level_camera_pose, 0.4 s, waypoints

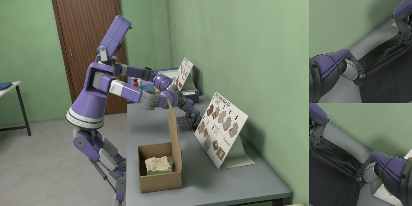R 193 739 1672, 2 100 0, 100 -2 6, 0, tips 14 38 125, 22 49 125, 4 49 125, -12 47 122. L 183 740 1845, 2 100 0, -100 2 -6, 0, tips 16 -39 124, 22 -52 126, 4 -48 124, -13 -47 121. Base. Camera 779, -3 33 95, 100 9 0
R548685668502600500600498506000t500500500i500500500m500500500r500500500 L546685711502600500400502494000t500500500i500500500m500500500r500500500 B500500500

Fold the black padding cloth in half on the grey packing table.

R548681668502600500600498506000t505534483i497480490m501491495 L546681711503600500400503494000t503469485i497522490m501506497
